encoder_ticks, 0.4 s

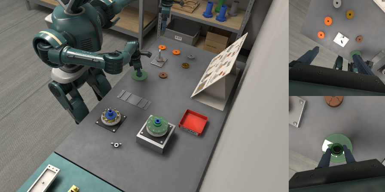R joints 91 -11 -108 95 -103 68 -108, 319 156 876, 16 13 -98, 63 -77 0, 39. L joints 106 78 -80 112 -77 113 -124, 362 383 1111, 0 0 -100, 34 -94 0, 110. Torso joints 400. Base. Camera 853 -847 1862, -30 62 -72, 88 47 4
3080,1919,822,3134,880,2821,816,39,3254,2939,1135,3317,1172,3328,636,110,400,0,0,2048

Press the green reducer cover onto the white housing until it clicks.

3124,1976,856,3206,909,2849,833,29,3254,2939,1136,3317,1172,3329,637,110,400,0,0,2048
